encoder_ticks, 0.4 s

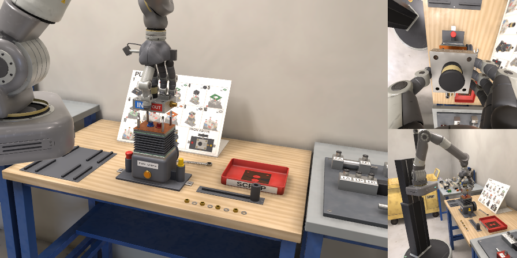R joints 27 28 65 120 -49 61 -5, 448 211 1049, 0 0 -100, 70 72 0, 83, tips 0 -56 176, 30 51 178, 0 51 178, -30 51 178. Torso joints 821. Base. Camera 46 -879 1354, 42 85 -33, 90 -43 4
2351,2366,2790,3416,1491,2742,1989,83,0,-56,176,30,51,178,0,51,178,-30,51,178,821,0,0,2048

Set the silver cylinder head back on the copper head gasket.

2349,2367,2787,3417,1490,2738,1992,69,0,-19,169,30,30,176,0,30,176,-30,30,176,822,0,0,2048
